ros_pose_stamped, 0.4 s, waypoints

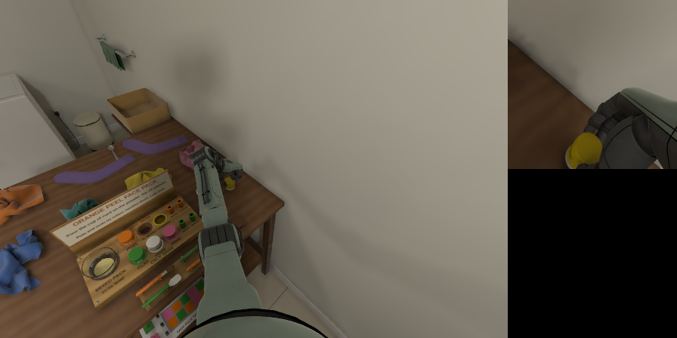R 814 112 58, 0 -1 -100, 75 -67 0, 40, tips 19 25 148, 31 85 150, 8 84 149, -13 48 73. Base. Head 0 44. Camera 112 0 814, 72 0 -70, 0 -100 0
pose: {position: {x: 0.8140, y: 0.1117, z: 0.0577}, orientation: {x: 0.913, y: 0.409, z: -0.003, w: 0.001}}
gripper: {position: 0.0398}
thumb: {thumb_x: 0.0188, thumb_y: 0.0254, thumb_z: 0.1484}
index: {index_x: 0.0314, index_y: 0.0848, index_z: 0.1501}
middle: {middle_x: 0.0079, middle_y: 0.0840, middle_z: 0.1491}
ring: {ring_x: -0.0131, ring_y: 0.0482, ring_z: 0.0727}
base: {forward: 0.0000, left: 0.0000, turn_left: 0.000}
head: {pan: 0.001, tilt: 0.769}

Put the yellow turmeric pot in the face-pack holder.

pose: {position: {x: 0.8136, y: 0.1118, z: 0.0819}, orientation: {x: 0.913, y: 0.409, z: -0.003, w: 0.001}}
gripper: {position: 0.0250}
thumb: {thumb_x: 0.0208, thumb_y: 0.0465, thumb_z: 0.1435}
index: {index_x: 0.0299, index_y: 0.0723, index_z: 0.1472}
middle: {middle_x: 0.0080, middle_y: 0.0753, middle_z: 0.1463}
ring: {ring_x: -0.0132, ring_y: 0.0501, ring_z: 0.0687}
base: {forward: -0.0001, left: 0.0000, turn_left: 0.000}
